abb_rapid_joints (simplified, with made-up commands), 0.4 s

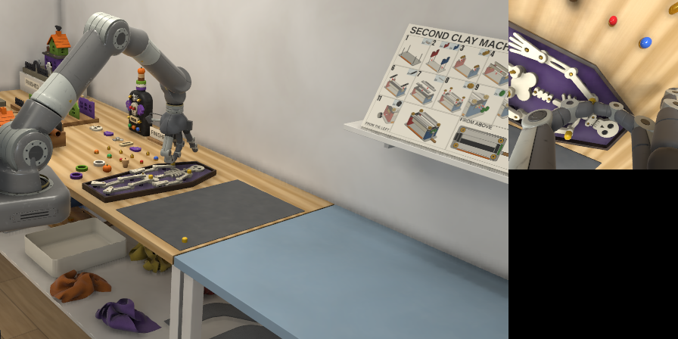R joints -19 39 12 86 -27 65 -26, 614 278 39, 0 0 -100, 75 66 0, 0, tips 0 -12 157, 30 122 160, 0 9 159, -30 125 157. Torso joints 646. Base. Camera -275 -1666 786, 50 80 -34, 86 -51 7
MoveAbsJ [-18.5,39.4,11.9,85.8,-27.0,65.2,-26.4], v10, fine, tool0;
g_MoveTo 0.0;
Set_thumb [0.0,-11.5,156.9];
Set_index [30.3,121.5,159.9];
Set_middle [0.0,8.8,159.3];
Set_ring [-30.3,124.5,157.2];
Set_torso [646.3];
Set_base [0.0,0.0,0.0];

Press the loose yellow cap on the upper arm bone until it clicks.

MoveAbsJ [-18.6,41.0,11.7,86.1,-26.7,63.2,-25.6], v30, fine, tool0;
Set_thumb [0.0,-7.5,154.9];
Set_index [30.3,110.5,168.7];
Set_middle [0.0,0.8,155.3];
Set_ring [-30.3,113.0,167.4];
